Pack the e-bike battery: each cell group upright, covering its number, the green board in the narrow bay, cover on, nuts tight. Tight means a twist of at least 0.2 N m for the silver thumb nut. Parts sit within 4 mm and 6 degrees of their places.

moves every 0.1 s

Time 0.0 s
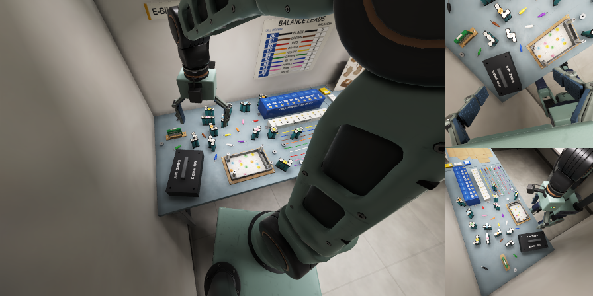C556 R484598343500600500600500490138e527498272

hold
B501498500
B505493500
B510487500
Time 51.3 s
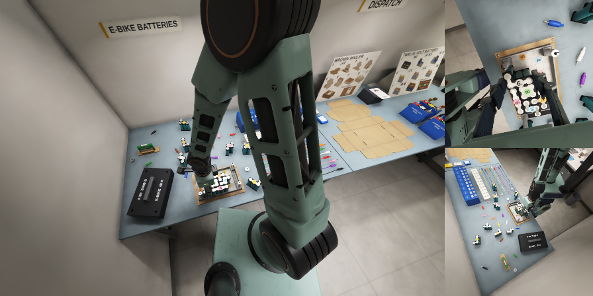C556 R484666309500600500473500596060e509512299

R500506500
R500503500
hold
hold
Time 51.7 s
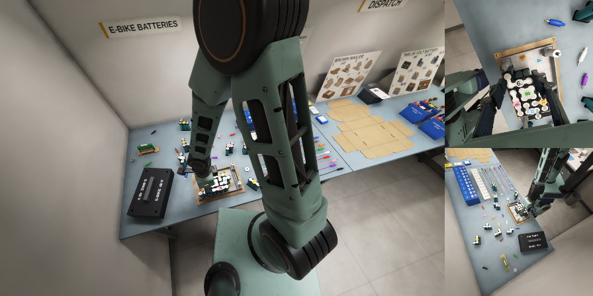C556 R484668309500600500473500596060e507514300

R500500500500500500510
R500500500500500500505
hold
hold
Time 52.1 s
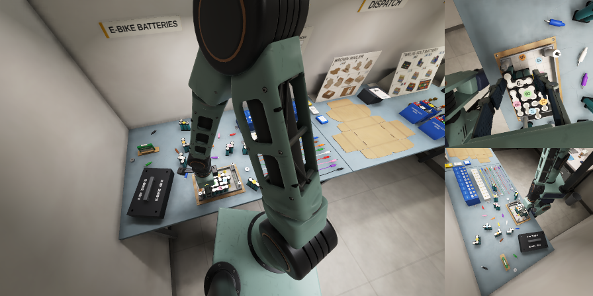C556 R483668309500600500473500596065e507514300

hold
hold
R500493500
R500485500
R501476500
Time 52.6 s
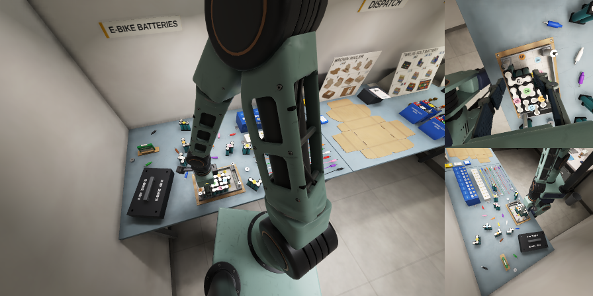C556 R484663309500600500473500596065e511512299

R501471499
R500477499
R500485500
hold
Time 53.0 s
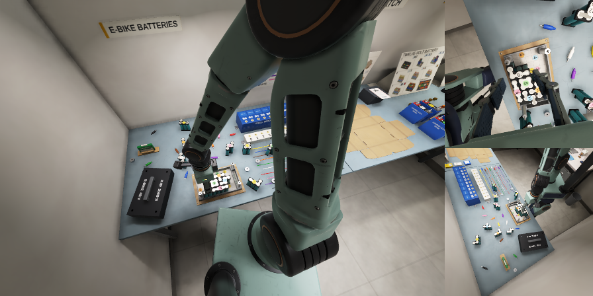C556 R484654309500600501473499596065e520506293

R500499500
hold
hold
hold
B499503500
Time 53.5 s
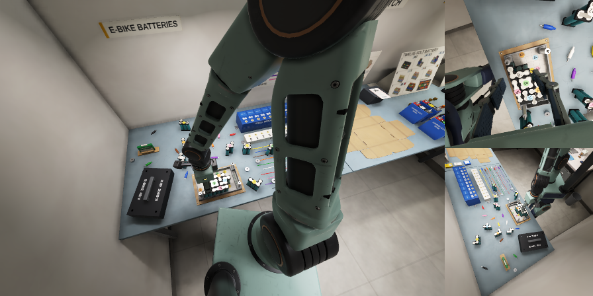C556 R484654309500600500473500596066e520506293

B496510500
B493517500
B490523500
B488528500
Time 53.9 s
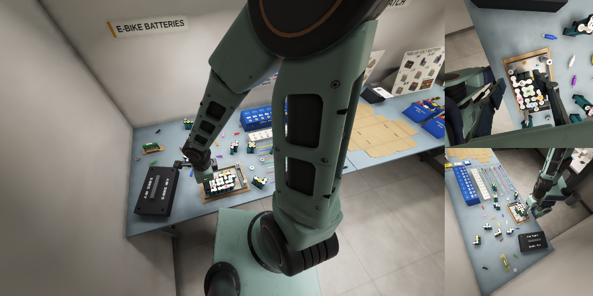C556 R483654309500600500473500596065e522506293

B487532501
B486533501
B486533500
B487532500
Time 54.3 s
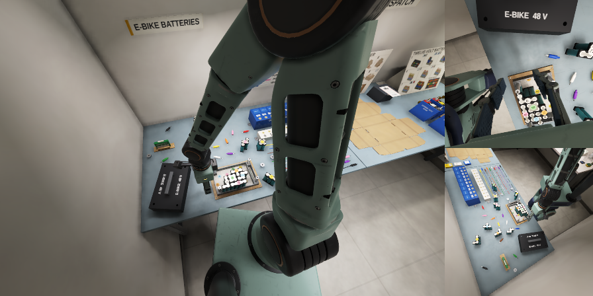C556 R484654309500600500473500596065e520506293

B488530500
B489526500
B491520500
B494513501
